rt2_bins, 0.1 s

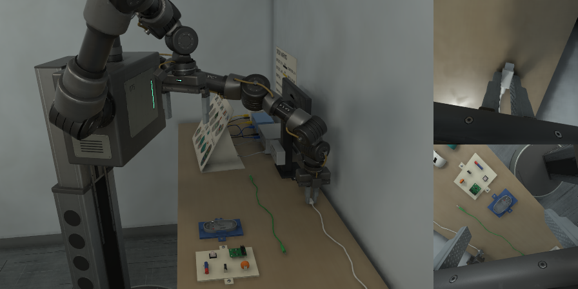R 305 -98 412, 0 0 -100, -97 23 0, 110. L 646 207 14, -3 10 -99, 94 34 0, 15. Base. Camera 662 -1139 755, -24 90 -37, 97 24 -4

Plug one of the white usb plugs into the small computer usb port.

0 128 128 128 128 128 128 0 127 128 135 128 128 128 255 128 128 128
